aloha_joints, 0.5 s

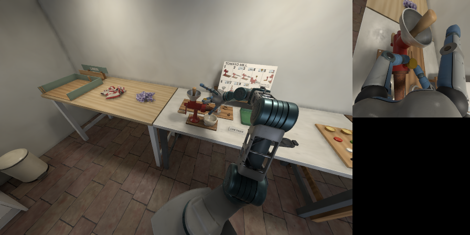R joints 84 -37 21 93 -53 20 67, 589 -335 221, 80 24 -54, 28 -96 -1, 20, tips 0 -19 156, 109 0 151, 0 21 157, -104 0 153. Torso joints 543. Base. Camera 18 130 673, 70 -29 -66, -39 -92 0
[1.465, -0.653, 0.364, 1.630, -0.921, 0.346, 1.176, 0.13, 0.000, -0.019, 0.156, 0.109, 0.000, 0.151, 0.000, 0.021, 0.157, -0.104, 0.000, 0.153, 0.543, 0.000, 0.000, 0.000]

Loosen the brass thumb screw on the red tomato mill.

[1.520, -0.742, 0.351, 1.654, -0.856, 0.319, 1.181, 0.16, 0.000, -0.021, 0.156, 0.109, 0.000, 0.151, 0.000, 0.023, 0.157, -0.105, 0.000, 0.152, 0.543, 0.000, 0.000, 0.000]
